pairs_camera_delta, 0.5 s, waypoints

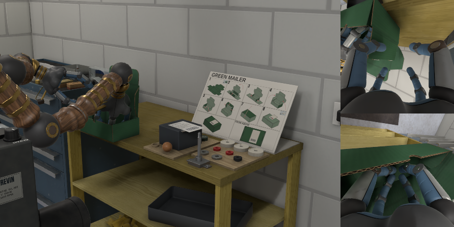R -246 53 1857, -23 72 66, -1 -68 73, 17, tips 0 -17 177, 19 0 178, 0 19 179, -21 0 179. L -371 -83 1935, 85 44 29, -52 61 60, 95, tips 0 57 179, 55 0 179, 0 -57 179, -57 0 178. Base. Camera 573, 0 -96 -27

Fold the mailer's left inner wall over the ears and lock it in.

R: position x=-2 y=+22 z=+4 rotation rx=-1.0 ry=-0.1 rz=+0.8 grip=+31 thumb thumb_x=+0 thumb_y=-31 thumb_z=+11 index index_x=+0 index_y=+0 index_z=+0 middle middle_x=+0 middle_y=+0 middle_z=+0 ring ring_x=-6 ring_y=-14 ring_z=+3 | L: position x=+26 y=+23 z=-6 rotation rx=-23.6 ry=-4.1 rz=+12.8 thumb thumb_x=+0 thumb_y=+0 thumb_z=+0 index index_x=+2 index_y=-1 index_z=+0 middle middle_x=+0 middle_y=+0 middle_z=+0 ring ring_x=+0 ring_y=+0 ring_z=+0 | base forward=+0 left=+0 turn_left=+0.0
